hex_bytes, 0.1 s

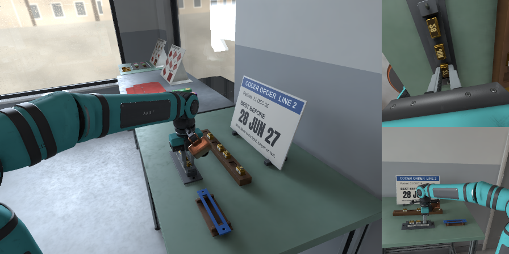R -43 486 673, 0 100 0, 95 0 32, 17. Camera 524, -3 45 89, 100 7 0

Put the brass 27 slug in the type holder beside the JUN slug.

800800800800800800AB6
